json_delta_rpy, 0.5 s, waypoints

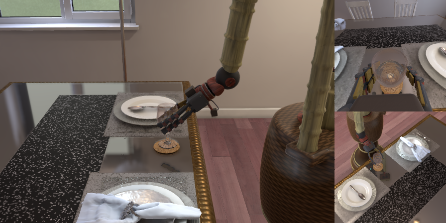R 495 275 111, 43 66 -61, 83 -55 0, 76. Camera -440 857 667, 76 -49 -42, -54 -84 -1

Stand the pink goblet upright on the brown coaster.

{"arm": {"position": {"x": 2.5, "y": 2.1, "z": -9.2}, "rotation": {"roll": 0.0, "pitch": 0.0, "yaw": -0.5}, "grip": 0.50}}
